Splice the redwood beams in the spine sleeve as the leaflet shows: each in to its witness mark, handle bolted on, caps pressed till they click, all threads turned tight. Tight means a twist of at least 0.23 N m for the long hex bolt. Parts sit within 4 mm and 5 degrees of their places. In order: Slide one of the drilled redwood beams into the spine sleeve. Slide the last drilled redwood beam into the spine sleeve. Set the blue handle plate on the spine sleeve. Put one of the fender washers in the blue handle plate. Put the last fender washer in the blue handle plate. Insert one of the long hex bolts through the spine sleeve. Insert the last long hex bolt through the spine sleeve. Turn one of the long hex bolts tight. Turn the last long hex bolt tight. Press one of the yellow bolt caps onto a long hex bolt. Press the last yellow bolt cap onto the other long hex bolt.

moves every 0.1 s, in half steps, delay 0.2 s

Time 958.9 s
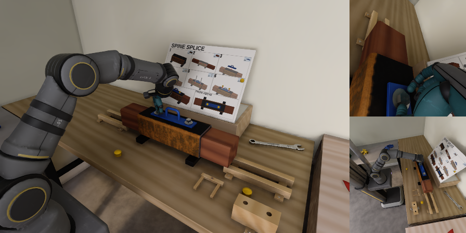C529 R481598439501600500463501593014t514521590i514558592m506536561e445532357

hold
R500500500
R500500500500502500500t501505500i501495500
R500502500498504499500
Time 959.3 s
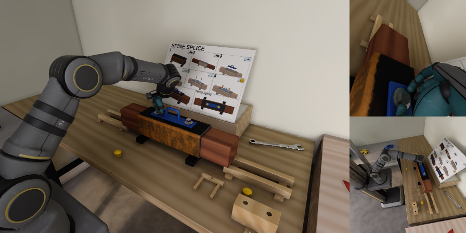C529 R481598438500600500459500591014t514521590i514558592m506536562e446532357

R500502500498508499500i501495500
R500500500500514500500i500496500
R500500500500524500500t500499499i500498499
R503498499500538500500t500501499i500497498m500500499
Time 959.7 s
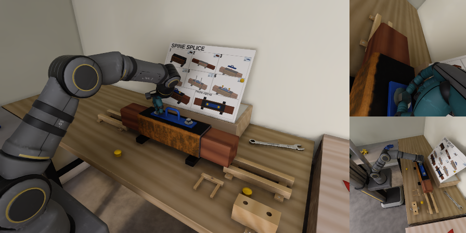C529 R481598438500600500462500592008t514525591i515553592m506536562e445532357

R503498499500564500500t501505498i501495497m500500497e452468486
R503494499498594499500t501506497i501495497
R503494499498620499500t501507497i501493497m500500497
R501492498501634498500m500500497
